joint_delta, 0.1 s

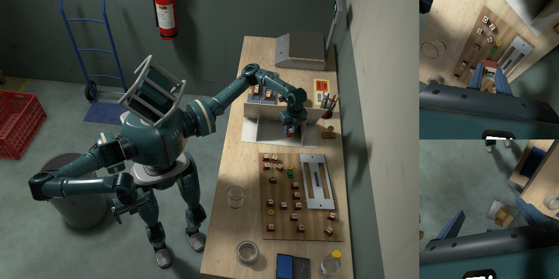R joints 131 53 -103 116 -59 98 -118, 359 -210 346, 0 0 -100, 0 100 0, 110. L joints 47 113 -32 99 109 -104 -12, 267 553 335, 0 0 -100, 16 99 0, 25. Torso joints 498. Base. Camera 1096 -220 1560, -59 27 -76, 44 90 -3

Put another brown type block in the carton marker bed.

R500499500499500500500500 L488516505495511504477475 B500500500
